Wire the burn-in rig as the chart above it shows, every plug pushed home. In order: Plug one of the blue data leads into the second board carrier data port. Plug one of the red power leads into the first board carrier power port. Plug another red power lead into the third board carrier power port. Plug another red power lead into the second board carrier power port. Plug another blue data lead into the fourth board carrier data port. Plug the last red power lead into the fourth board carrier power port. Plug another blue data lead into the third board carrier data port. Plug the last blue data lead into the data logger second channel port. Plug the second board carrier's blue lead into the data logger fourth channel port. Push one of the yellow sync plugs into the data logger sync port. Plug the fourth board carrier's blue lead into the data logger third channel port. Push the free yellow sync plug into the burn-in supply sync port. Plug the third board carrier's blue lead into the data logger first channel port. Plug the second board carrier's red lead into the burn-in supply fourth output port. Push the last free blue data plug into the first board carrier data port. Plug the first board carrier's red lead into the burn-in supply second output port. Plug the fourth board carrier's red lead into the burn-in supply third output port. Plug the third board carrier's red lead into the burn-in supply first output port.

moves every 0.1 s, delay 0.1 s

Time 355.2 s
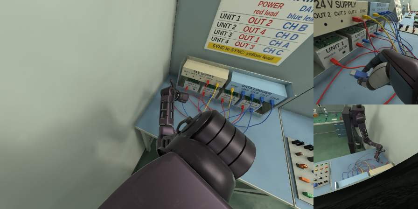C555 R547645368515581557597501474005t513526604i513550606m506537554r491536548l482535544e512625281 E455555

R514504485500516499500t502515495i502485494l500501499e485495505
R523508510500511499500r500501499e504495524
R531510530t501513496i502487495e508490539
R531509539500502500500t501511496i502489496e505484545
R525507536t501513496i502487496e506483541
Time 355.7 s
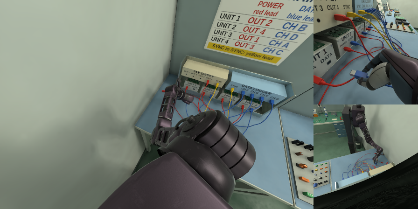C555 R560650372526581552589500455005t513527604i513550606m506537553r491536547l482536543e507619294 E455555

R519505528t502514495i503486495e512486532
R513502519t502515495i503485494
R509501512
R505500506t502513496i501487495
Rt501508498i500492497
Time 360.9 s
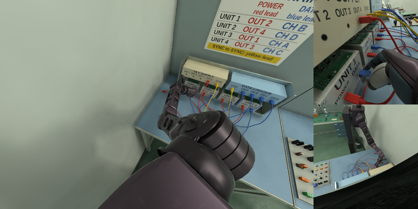C555 R569651388533567567589500455000t508534601i513555607m506537553r492536547l482535543e514616304 E455555

hold
Rt506519492i505469485m500501499r500500499
Rt505512497i503477492l500501499
Rt505510497i503479492
Rt505512497
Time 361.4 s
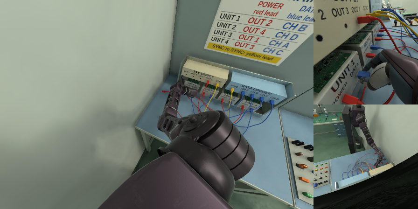C555 R569651387533567567589500455003t509529603i514552606m506538552r492536547l482536542e514616303 E455555

Rt505515495i503478491
Rt505513496i502481493m500499501r500500501l500499501
Rt504506498i501490496m500500502r500500503l501498502
Rt503496500i500502499m500497506r500499505l501497505
Rt503493501i499505499m500499507r500498505l501498507
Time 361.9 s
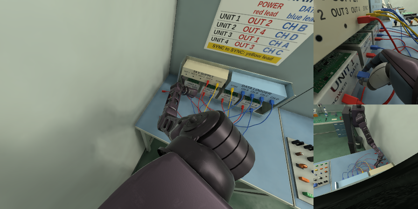C555 R569651387533567567590500455005t510527604i514552606m506537554r492536549l482534544e514616303 E455555

Rt503493501i499506499r500499503
Rl500500503
Rt500498500i499502500m499500502r500500502l500500501
hold
R496501493i500499500m500500502
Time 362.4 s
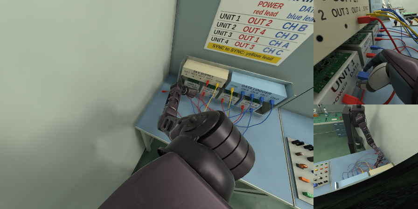C555 R569651387533567567590500455013t513521604i512558605m505536560r492535553l482533550e514616303 E455555

R491504482i500499500m500500502r500500502
R491505480
R495502488
Rr500499501
hold
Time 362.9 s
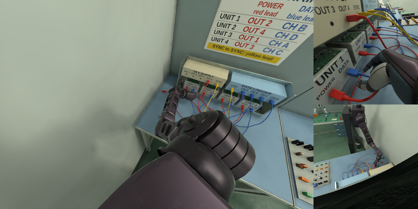C555 R567653381533567567590500455013t513521604i513557605m505536562r492534555l482533550e511619298 E455555

hold
hold
R499498499t500505500i500496500
R500497499
Ri500495500
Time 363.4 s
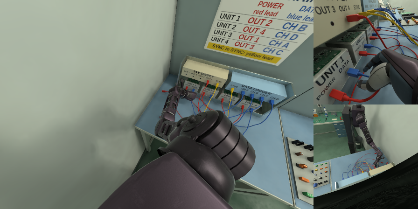C555 R567652381533567567590500455010t513523604i513556605m505536562r492534556l482533550e511619298 E455555

Rt500504500i501495500
Rt500504500i501495500
Ri501495500
Rt500504500i500495500
Rt500504500i500495500
